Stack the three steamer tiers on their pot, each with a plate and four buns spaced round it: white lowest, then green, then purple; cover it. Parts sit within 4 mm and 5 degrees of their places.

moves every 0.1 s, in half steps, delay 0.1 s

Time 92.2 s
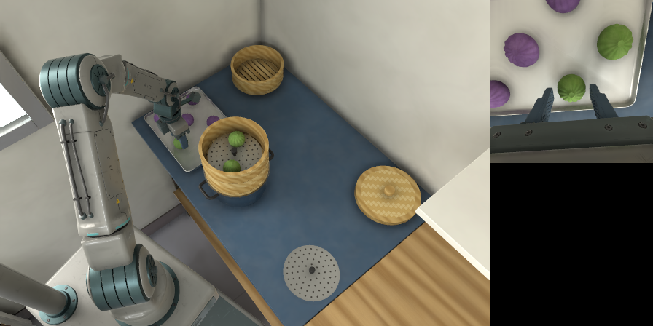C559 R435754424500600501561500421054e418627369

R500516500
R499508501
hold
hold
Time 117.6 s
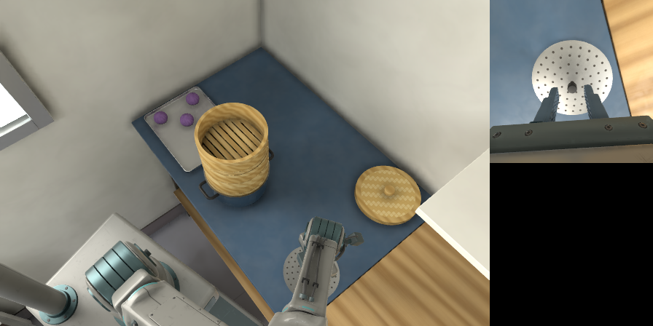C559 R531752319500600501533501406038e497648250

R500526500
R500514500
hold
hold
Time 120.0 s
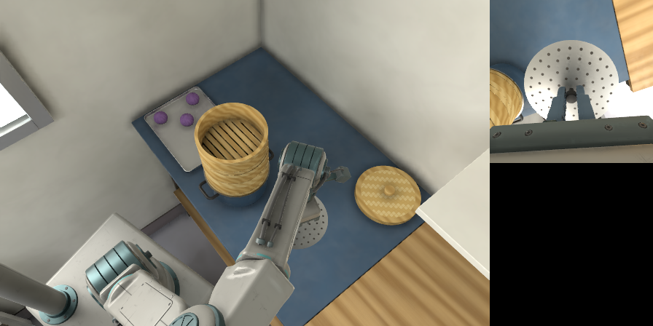C559 R517703338501600501533500406015e482625259

R456432566e489468544
R454440569e491470549
R448450575e493472556
R444460579e496474561
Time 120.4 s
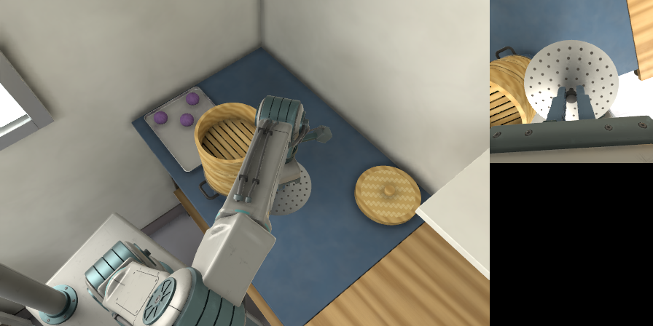C559 R507689352500600500533500406015e479618268

R443474583e496476567
R443486583e498480571
R442494585e498484574
R442498585e498486577
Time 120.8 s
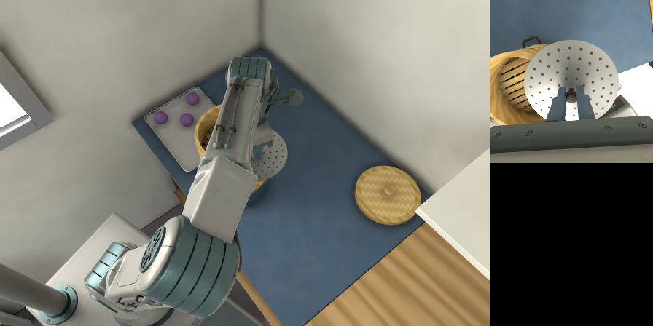C559 R495684370500600500533500406015e478612282

R444502582e498490574
R451506572e500496568
R465514550e504500547
R481520526e505504527
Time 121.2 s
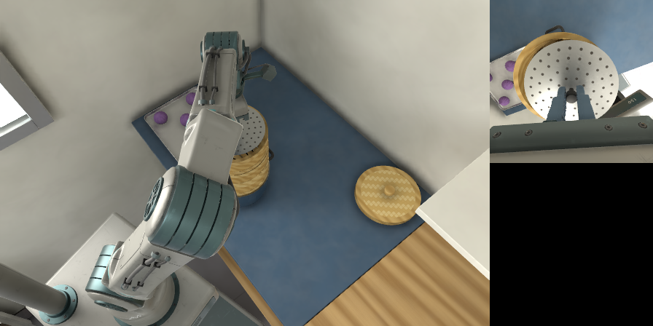C559 R483685386500600500533500406015e477610298

R493514510
hold
hold
hold
R500518497
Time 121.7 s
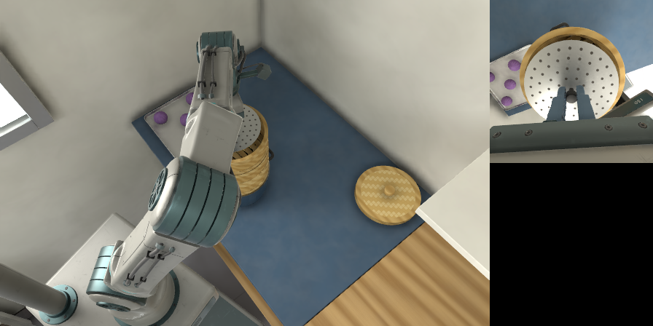C559 R482687389500600501533500406015e478611302

R500540497
R501560499
R501566499
R500556500
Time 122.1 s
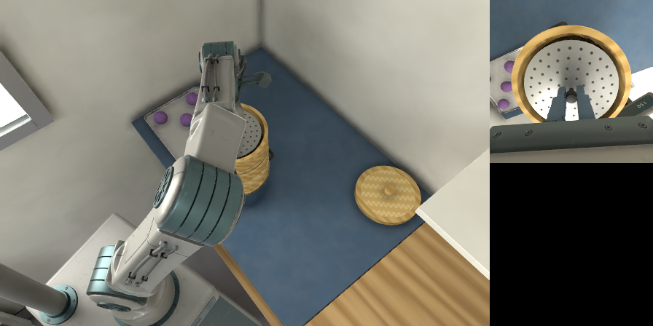C559 R482695388500600500533500406015e480612304

R500538500
R500520500
R500508500501500499517
hold
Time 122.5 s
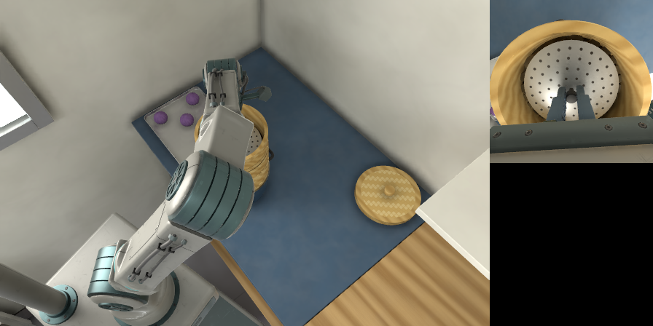C559 R482705388500600500533500406015e483614306

hold
hold
hold
hold
R500478500499498501500
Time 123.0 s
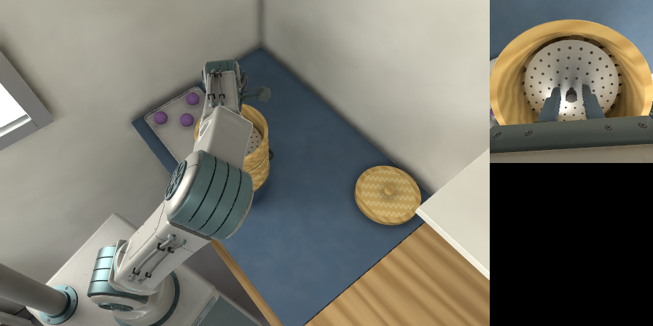C559 R482705388501600501533501406032e482614306

R497452503499494501500e497496492
R494426513500484500500e494494492
R487412526500476500500e493496505
R473418551499472499500e499502534
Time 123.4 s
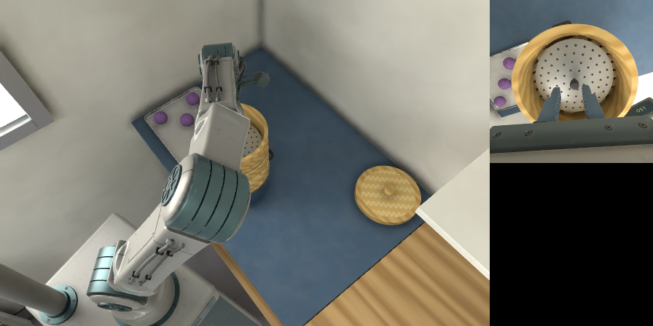C559 R481693390500600501541501409032e481613304

R462440574499470499500
R455478591500470500500
R452510594500472500500
R453536593500472500500
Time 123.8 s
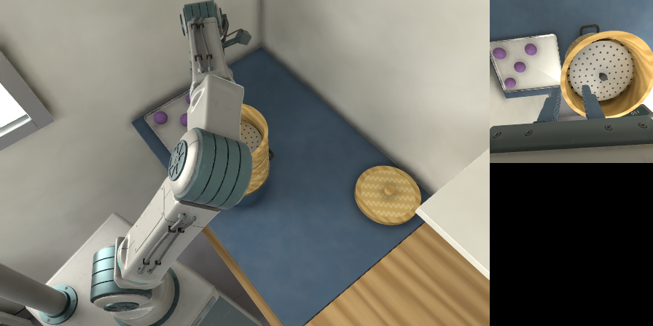C559 R473683406500600500559500420032e482615316

R456550590500472500522
R459564584501472501500
R461572578503472500500
R464576572501472499500
